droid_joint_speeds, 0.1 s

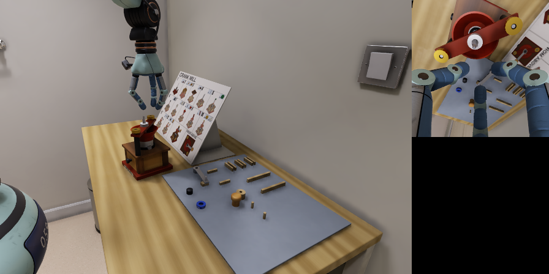R joints -32 20 106 -7 50 34, 406 234 226, 2 -5 -100, 100 4 2, 33, tips 0 -25 147, 21 12 147, -21 12 147. Torso joints 317. Base. Camera 210 -494 428, 43 81 -39, 89 -46 3

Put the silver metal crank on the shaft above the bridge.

[0.14, 0.08, -0.03, 0.08, -0.07, -0.91, 0.76, 0.000, 0.000, 0.000, 0.000, 0.000, 0.000, 0.000, 0.000, 0.000, 0.000, 0.000, 0.000, 0.00]
